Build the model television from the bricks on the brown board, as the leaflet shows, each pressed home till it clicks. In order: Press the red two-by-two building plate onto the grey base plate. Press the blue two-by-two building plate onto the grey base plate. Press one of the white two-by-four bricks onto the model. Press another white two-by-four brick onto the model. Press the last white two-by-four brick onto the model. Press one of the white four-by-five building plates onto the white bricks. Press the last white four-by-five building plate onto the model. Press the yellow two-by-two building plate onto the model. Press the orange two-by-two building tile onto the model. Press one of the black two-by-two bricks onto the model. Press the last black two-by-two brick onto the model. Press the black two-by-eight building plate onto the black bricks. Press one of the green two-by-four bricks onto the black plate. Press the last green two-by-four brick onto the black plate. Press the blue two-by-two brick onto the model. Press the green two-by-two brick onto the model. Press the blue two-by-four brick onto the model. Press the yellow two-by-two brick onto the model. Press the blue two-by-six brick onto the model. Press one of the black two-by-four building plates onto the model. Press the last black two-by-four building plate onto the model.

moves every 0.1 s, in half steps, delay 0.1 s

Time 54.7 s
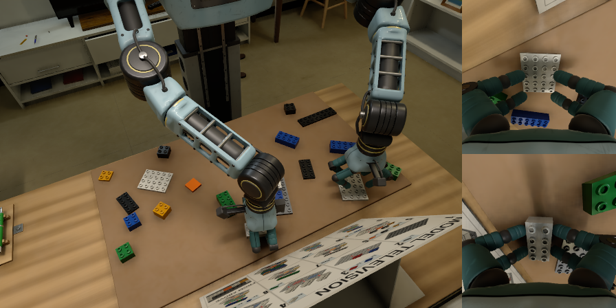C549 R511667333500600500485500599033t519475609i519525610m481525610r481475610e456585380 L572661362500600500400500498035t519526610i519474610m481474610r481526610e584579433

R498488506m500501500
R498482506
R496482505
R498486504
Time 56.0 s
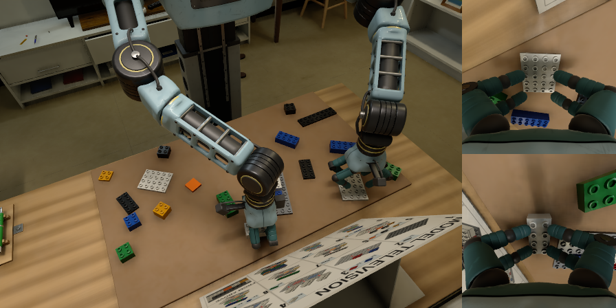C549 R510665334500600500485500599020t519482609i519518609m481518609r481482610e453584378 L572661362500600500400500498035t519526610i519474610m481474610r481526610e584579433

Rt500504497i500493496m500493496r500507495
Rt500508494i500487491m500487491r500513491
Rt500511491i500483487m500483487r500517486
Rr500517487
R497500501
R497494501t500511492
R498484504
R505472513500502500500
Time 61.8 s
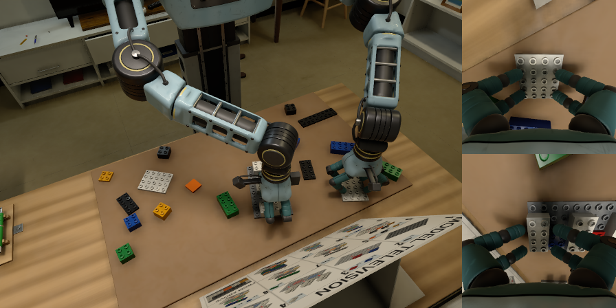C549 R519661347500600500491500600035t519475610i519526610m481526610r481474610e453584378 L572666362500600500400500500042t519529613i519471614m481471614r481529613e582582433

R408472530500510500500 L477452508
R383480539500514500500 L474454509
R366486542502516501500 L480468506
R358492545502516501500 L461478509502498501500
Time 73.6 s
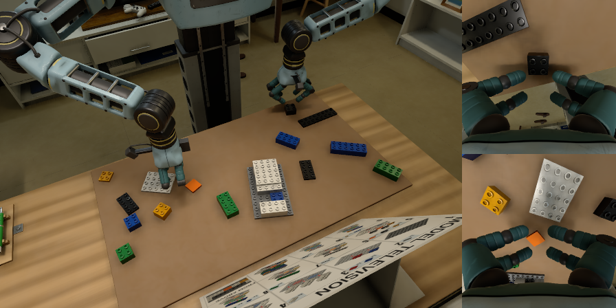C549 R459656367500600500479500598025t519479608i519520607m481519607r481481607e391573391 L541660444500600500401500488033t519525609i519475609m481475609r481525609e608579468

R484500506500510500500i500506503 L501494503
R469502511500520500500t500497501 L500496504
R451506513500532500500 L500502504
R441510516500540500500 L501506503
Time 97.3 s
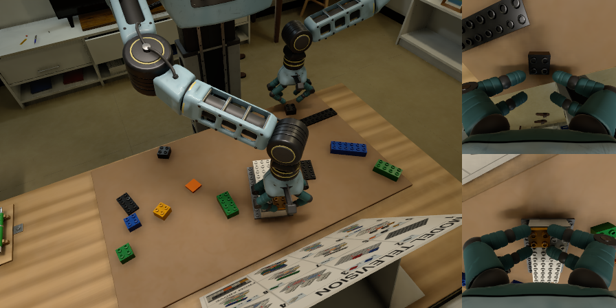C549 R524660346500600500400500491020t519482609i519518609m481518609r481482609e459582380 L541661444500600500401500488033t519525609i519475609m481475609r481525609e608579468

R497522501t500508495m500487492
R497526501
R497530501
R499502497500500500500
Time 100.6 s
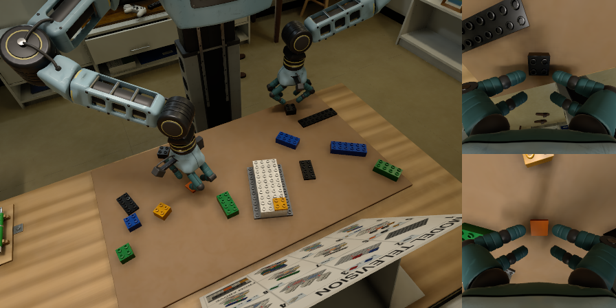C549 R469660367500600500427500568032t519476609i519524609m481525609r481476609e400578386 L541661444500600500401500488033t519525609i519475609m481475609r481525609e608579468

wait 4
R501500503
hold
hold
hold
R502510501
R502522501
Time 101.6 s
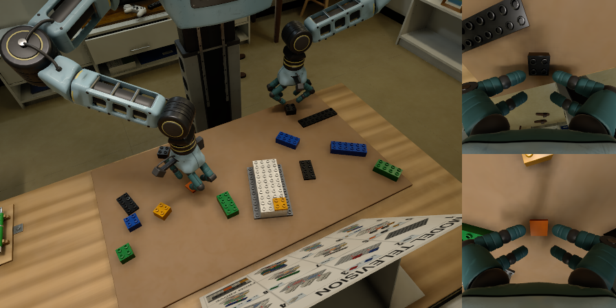C549 R469661367500600500427500568032t519476609i519524609m481525609r481476609e400578386 L541661444500600500401500488033t519525609i519475609m481475609r481525609e608579468

R499532502
R499536502
R499530502
R499522502
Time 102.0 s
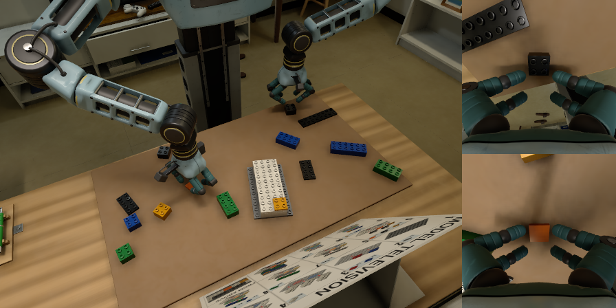C549 R469667367499600500427499568032t519476609i519524609m481525609r481476609e401580385 L541661444500600500401500488033t519525609i519475609m481475609r481525609e608579468

R499512502
R499506502
hold
hold
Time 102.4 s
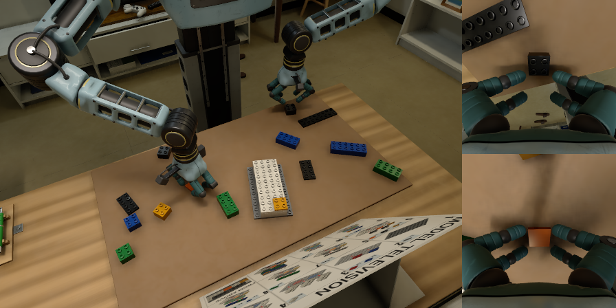C549 R469668367500600500427500568032t519476609i519524609m481525609r481476609e402581385 L541661444500600500401500488033t519525609i519475609m481475609r481525609e608579468

hold
R499500502t500512500i500488500m500488500r500511500
R497502501499500497500r500512500
Rt500504499i500496499m500496499r500504499
Rt500503498i500495497m500496497r500504497
Rt500504496i500494495m500495495r500505495
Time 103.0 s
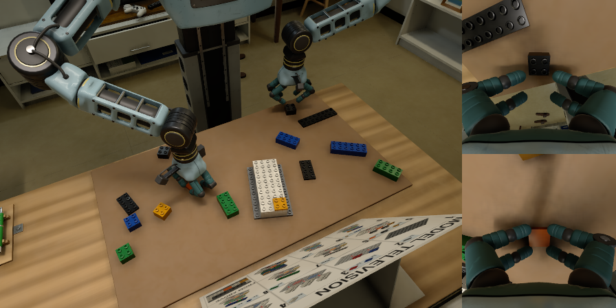C549 R469668367501600500427501568020t519482610i519518610m481518610r481482610e401581386 L541661444500600500401500488033t519525609i519475609m481475609r481525609e608579468

Rt500505497i500493496m500494496r500507496
Ri500492496m500493496
R499500502t500506497m500492496r500508496
R499492502i500491495
R504482502500498500500t500507496i500490495m500491495r500509495
R520470500500492500500i500489494
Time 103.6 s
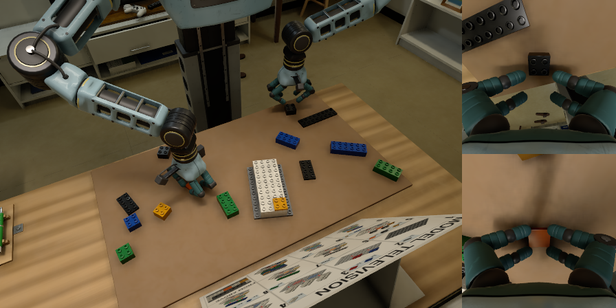C549 R469667367501600500427501568020t519483609i519518609m481518609r481482609e401581386 L541661444500600500401500488033t519525609i519475609m481475609r481525609e608579468

R544460499500482500500
R575458498500468500500
R600458495500456500500
R622462494500446500500e605502458
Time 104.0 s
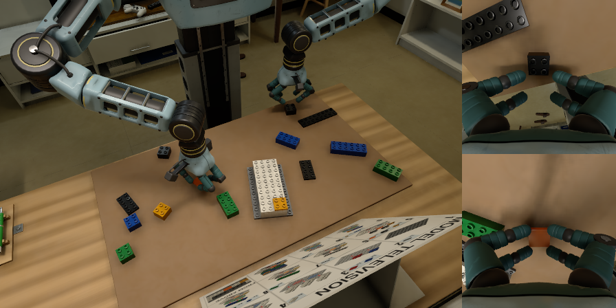C549 R479661366501600500417501556020t519483609i519518609m481518609r481482609e408581382 L541661444500600500401500488033t519525609i519475609m481475609r481525609e608579468

R634466493500440500500
R638466492499436502500t500507495i500488493m500489493r500510494
R640468493500436500500t500508495i500487492m500488493r500511493
R636472494498440499500t500509494i500486491m500487492r500513492
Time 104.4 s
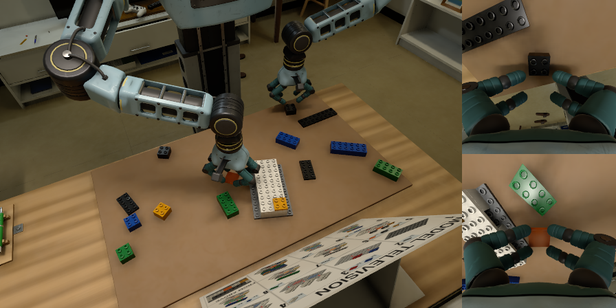C549 R501656364499600501403499525020t519483609i519518609m481518609r481482609e428581376 L541661444500600500401500488033t519525609i519475609m481475609r481525609e608579468

R626480496498444499500
R606496496498452499500
R581510498499462497500m500487491
R549518497
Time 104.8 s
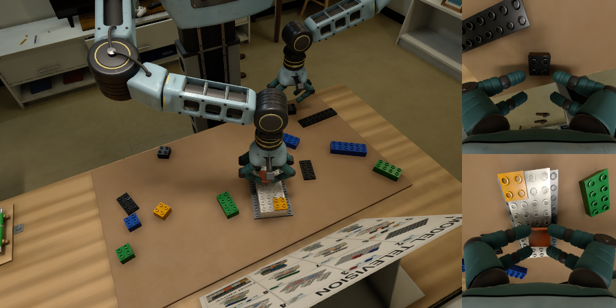C549 R520655363499600501400499496020t519483609i519518609m481518609r481482609e447581376 L541661444500600500401500488033t519525609i519475609m481475609r481525609e608579468

R522520499
hold
R500508500498498499500t500507496i500489494m500490494r500509495
hold
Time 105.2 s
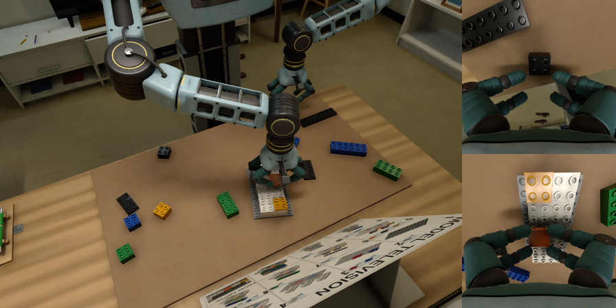C549 R523657362500600500400500491020t519483609i519518609m481518609r481482609e450582377 L541661444500600500401500488033t519525609i519475609m481475609r481525609e608579468

hold
hold
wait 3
R495498502
hold
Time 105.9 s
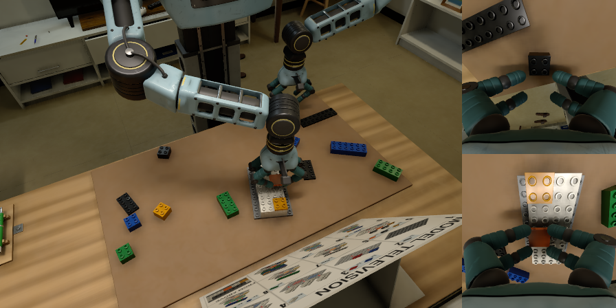C549 R523657362500600500400500491020t519483609i519518610m481518609r481482609e450582377 L541661444500600500401500488033t519525609i519475609m481475609r481525609e608579468

hold
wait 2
R497502501 L499502502
R499506502502500501500 L498506499
R499508502 L498510499
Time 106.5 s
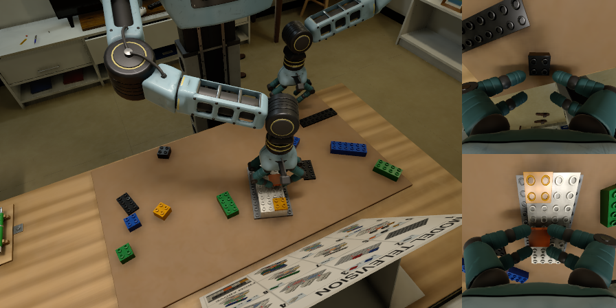C549 R522658362500600500400500491020t519483609i519518610m481518609r481482609e450582377 L541661444500600500401500488033t519525609i519475609m481475609r481525609e608579468

R499508502 L499512497
R499508502 L499512497
R497508501 L499512497
R497508501 L501512498
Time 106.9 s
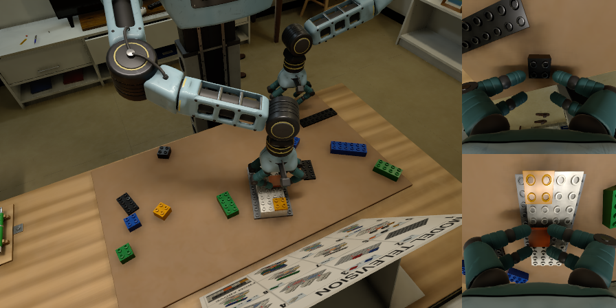C549 R523659362499600501400499491020t519483609i519518610m481518609r481482609e450583378 L541663443500600500401500488033t519525609i519475609m481475609r481525609e608580467

R497510501 L500512500
R497514501i500488492m500489493r500510494
R497516501t500508495i500487491m500488492r500511494 L497506501
R497518501t500509494i500486490m500487491r500512493
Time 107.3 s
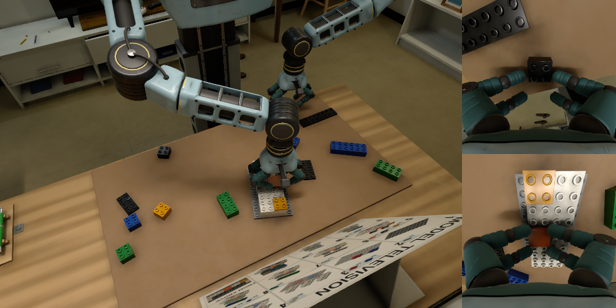C549 R523660362500600500400500491020t519483609i519518609m481518609r481482609e451583378 L541665443500600500401500488033t519525609i519475609m481475609r481525609e607580467

R497518501
R497522501 L500500500
R497526501i500486492r500513492
R497530501
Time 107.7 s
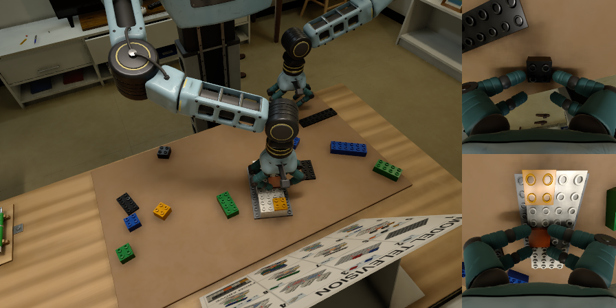C549 R523660362500600500400500491020t519483609i519519609m481519609r481483609e451584378 L541665444500600500401500488033t519525609i519475609m481475609r481525609e607580467

R498500499500500500500
hold
hold
hold
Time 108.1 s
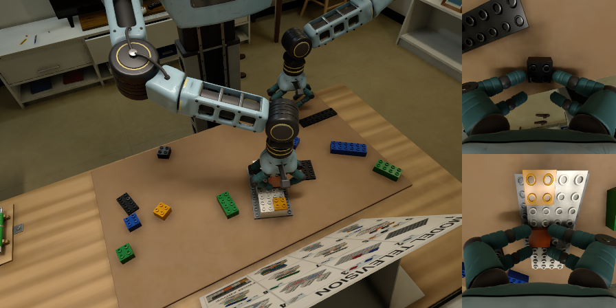C549 R523660362500600500400500491020t519483608i519519609m481519609r481483609e451583378 L541665443500600500401500488033t519525609i519475609m481475609r481525609e607581467

hold
hold
R497500501t500507496i500489494m500490494r500510494 L497500501t500494500i500506500m500506500r500494500
Rt500502499i500496498m500496498r500503498 L497498501t500488500i500512500m500512500r500488500
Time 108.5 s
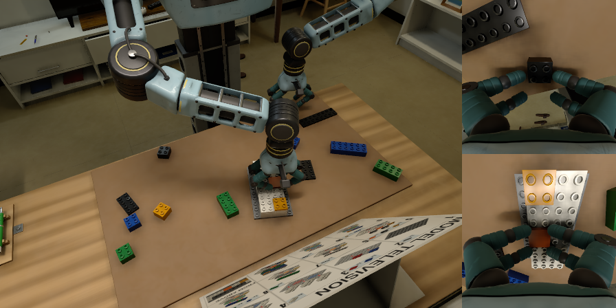C549 R523660362500600500400500491020t519483609i519519609m481519609r481483609e451583378 L541665443500600500401500488033t519525609i519476609m481475609r481525609e607581467

R497498501t500499500i500501500m500501500r500499500 L497500501
R497496501t500497500i500504500m500504500r500497500 Lt500499498i500503498m500503498r500497498
R497490501t500494500i500506500m500506500r500494500 Lt500497497i500506496m500503497r500496497
R495482502t500493500r500493500 Lt500494496i500509495m500504496r500495496
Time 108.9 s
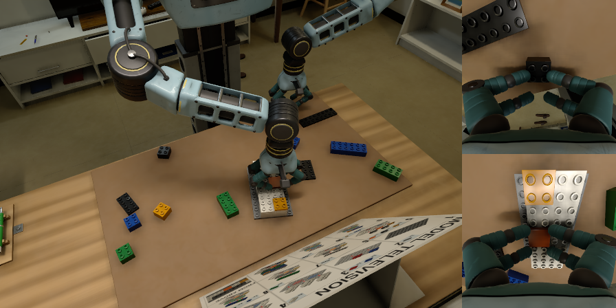C549 R523660362500600500400500491023t519481609i519520609m481520609r481481609e451583378 L541665443500600500401500488020t519518609i519481610m481485609r481515609e607580467

R478474510500502500500 L497502501m500506497r500494497
R456470522500504500500 Li500510496r500495498
R426476535500506500500 L497494501t500493497i500511495m500503499
R401484548500508500500 L498482499m500502499r500498499
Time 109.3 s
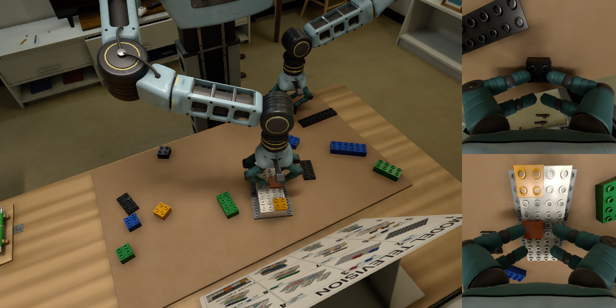C549 R519656364500600500400500492033t519475609i519524609m481524609r481475609e447582376 L541665443500600500401500488020t519517609i519481609m481490605r481510606e607581467

R379494557502508501500 L495462487501494498500t500492496i500512494m500502499r500498499
R366500564502510501500 L488448468501486498500t500492495i500513492m500502499r500498499
R359504568502510501500 L476446435500468500500
R357506569502510501500 L468454403500452500500t500491495i500515490m500502499r500498499
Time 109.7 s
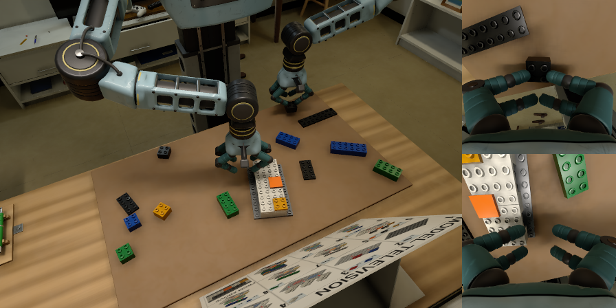C549 R497655375501600499400501498033t519475609i519525609m481525609r481475609e423580376 L539658439500600500402500481020t519517610i519481611m481492605r481507605e607579464

R357506569501510503500 L459466378500440500500
R356506571501510503500 L455476363500432500500t500491494i500516489m500503498r500497498
R358506571501510503500 L451482357500430500500
R358506571502510501500 L450484354497428501500
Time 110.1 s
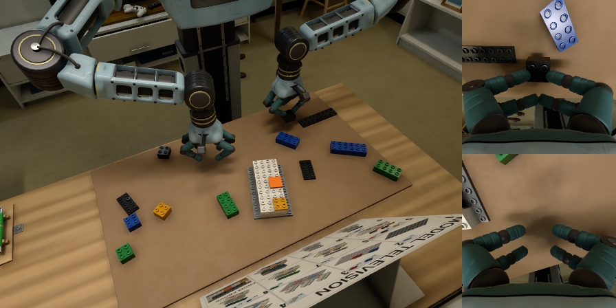C549 R477656384500600499400501503033t519475609i519525609m481525609r481475609e407578382 L533654421500600501412501452020t519517610i519481611m481493604r481506604e602580454

R362506567502510501500 L451486352497426501500e423510412
R367508560502510501500 L451486352497426501500
R386510553501510503500 L452486350497426501500
R408512547 L453486351496426498500
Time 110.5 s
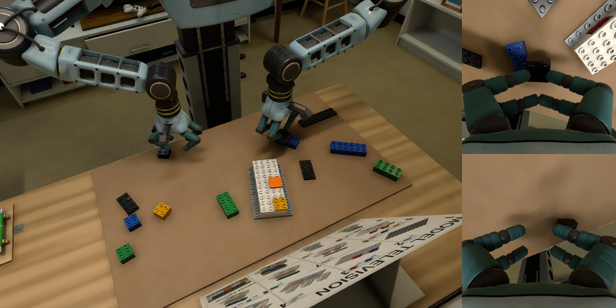C549 R453658396501600500400501509033t519475609i519525609m481525609r481475609e383570398 L524651393500600501443501418020t519517610i519481611m481493604r481506604e585583436

R438516536 L453488351496426498500
R465516526 L454488354496428498500
R483512514 L457492359496430500500
R492506508500502500500 L459496369496436500500
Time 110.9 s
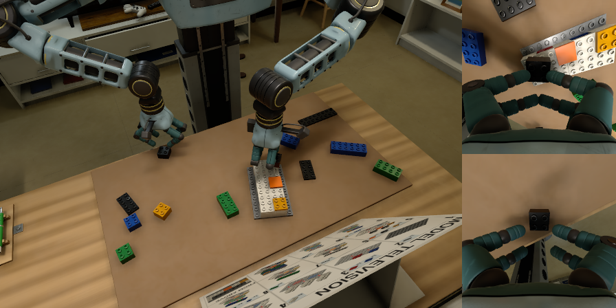C549 R445660401500600500401500511033t519475609i519525609m481525609r481475609e379567404 L515650369500600502480502402020t519517610i519481611m481493604r481506604e565582425

L466508392496446500500
L476520420496458498500
L488526453496474498500
L496524479
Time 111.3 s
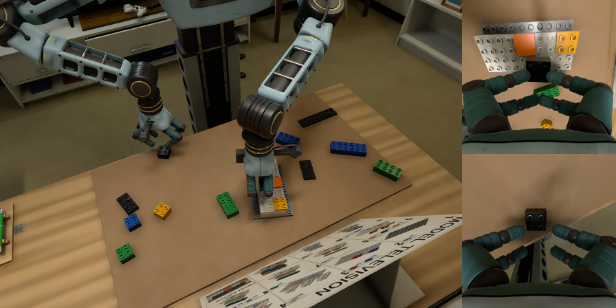C549 R444661401500600500401500512033t519475609i519525609m481525609r481475609e378567404 L510652354499600502507502400020t519517610i519481611m481493604r481506604e542580421

L503518493t500491495i500517488
hold
hold
hold
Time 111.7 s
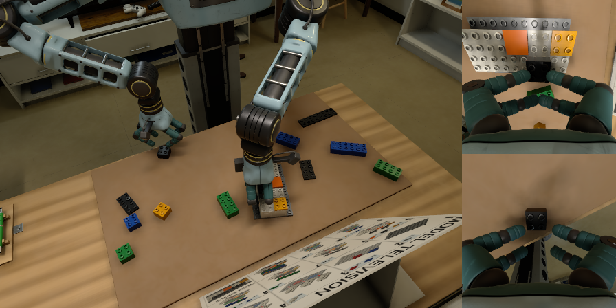C549 R445661401500600500401500511033t519475609i519525609m481525609r481475609e379567404 L510654353500600501509501400020t519517610i519481611m481493604r481506604e538580421

L500498504498500499500
hold
hold
L503498503
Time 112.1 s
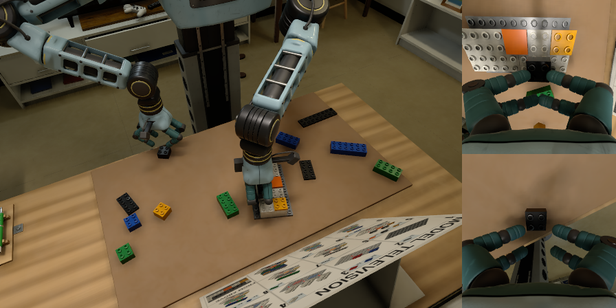C549 R445661401500600500401500511033t519475609i519525609m481525609r481475609e379567404 L509654353500600500508500400020t519517610i519481611m481493604r481506604e539580421

hold
hold
R504500502
hold
hold
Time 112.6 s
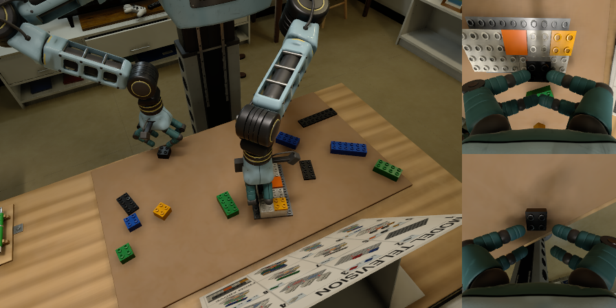C549 R445661401500600500401500511033t519475609i519525609m481525609r481475609e379567404 L510654353500600500509500400020t519517610i519481611m481493604r481506604e539580421

R503498503 Lt500491495i500516488m500501499r500499499
hold
hold
hold
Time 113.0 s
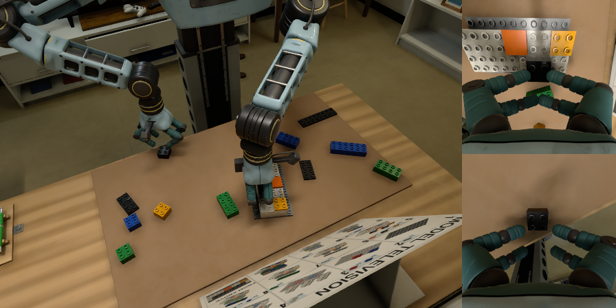C549 R445661401500600500401500511033t519475609i519525609m481525609r481475609e379567404 L510654353500600500509500400020t519517610i519482610m481493604r481506604e539580421

hold
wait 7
L501498507
hold
hold
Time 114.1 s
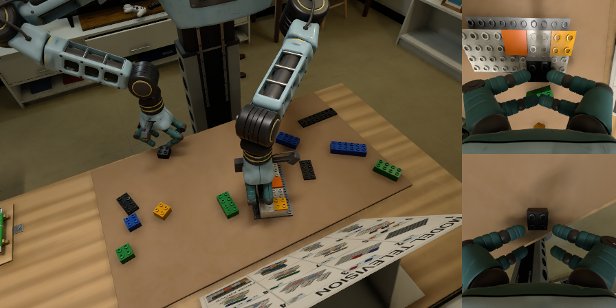C549 R445661401500600500401500511033t519475609i519525609m481525609r481475609e379567404 L510654353500600500508500400020t519517610i519482610m481493604r481506604e539580421

hold
hold
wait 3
L501498503503500499500
hold
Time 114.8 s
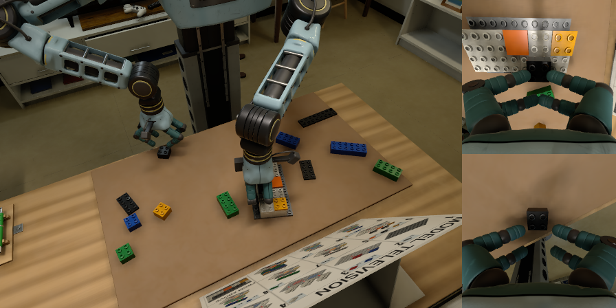C549 R445661401500600500401500511033t519475609i519525609m481525609r481475609e379567404 L510654353500600500508500400020t519517610i519482610m481493604r481506604e540580421

L500498504500500500500
hold
hold
hold
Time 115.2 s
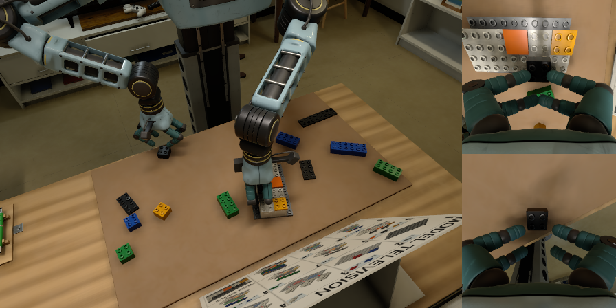C549 R445661401500600500401500511033t519475609i519525609m481525609r481475609e379567404 L510654353500600501509501400020t519517610i519482610m481493604r481506604e539580421

hold
hold
hold
hold
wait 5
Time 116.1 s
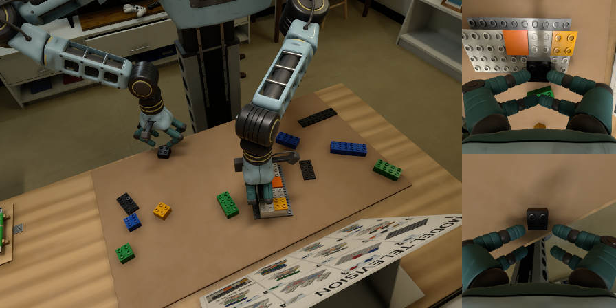C549 R445661401500600500401500511033t519475609i519525609m481525609r481475609e379567404 L510654353500600501509501400020t519517610i519482610m481493604r481506604e539580421

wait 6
L501500503
L501502503e490490498
hold
L502502505
L502502505
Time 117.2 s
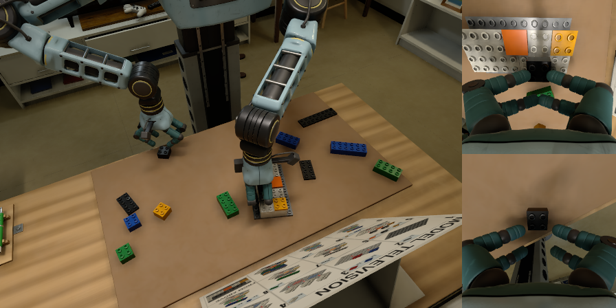C549 R445661401500600500401500511033t519475609i519525609m481525609r481475609e379567404 L510655353500600501509500400020t519517610i519482610m481493604r481506604e538579421

hold
hold
L500500504
hold
hold
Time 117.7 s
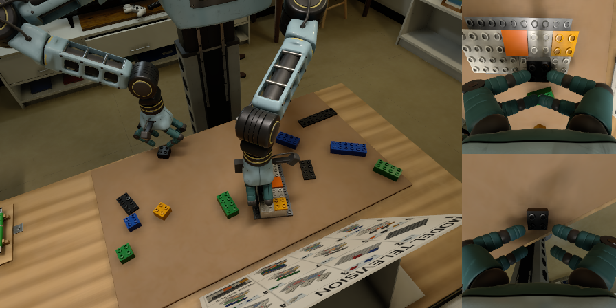C549 R445661401500600500401500511033t519475609i519525609m481525609r481475609e379567404 L510655353500600501509501400020t519517610i519482610m481493604r481506604e538579421

L503500503
hold
L503502503
hold
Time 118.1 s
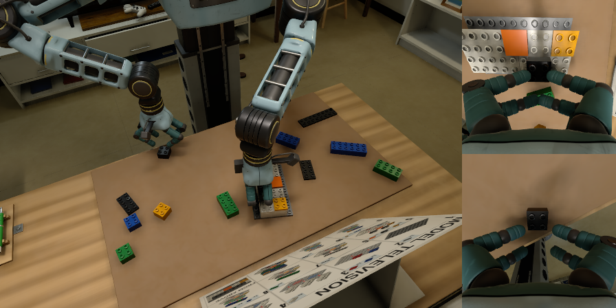C549 R445661401500600500401500511033t519475609i519525609m481525609r481475609e379567404 L510655353500600501509501400020t519517610i519482610m481493604r481506604e537579421

hold
L502502505
hold
L502504505
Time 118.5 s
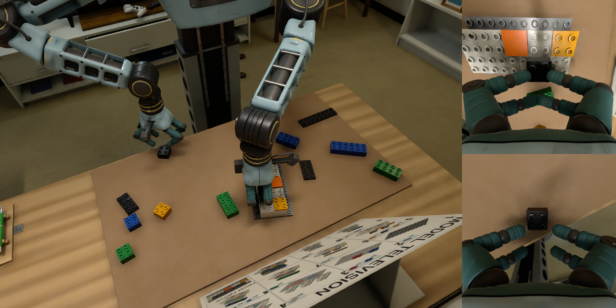C549 R445661401500600500401500511033t519475609i519525609m481525609r481475609e379567404 L510656353500600501509500400020t519518611i519482610m481493604r481506604e537579421

hold
L500500504
hold
L502500505
L504496506
L504498506
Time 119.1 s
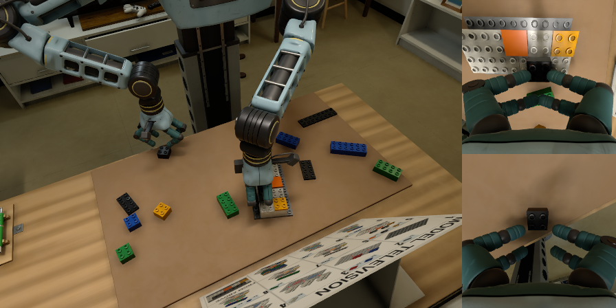C549 R445661401500600500401500511033t519475609i519525609m481525609r481475609e379567404 L510656353500600500509500400020t519518611i519482610m481493604r481506604e538579421

L502500505
L499502506
hold
L500504504
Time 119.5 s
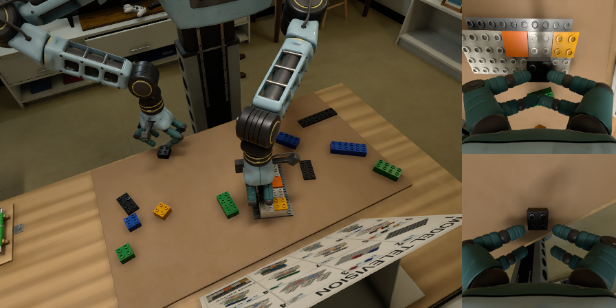C549 R445661401500600500401500511033t519475609i519525609m481525609r481475609e379567404 L510656353500600500509500400020t519518611i519482610m481493604r481506604e538579421

L500504504
hold
L500502504
hold
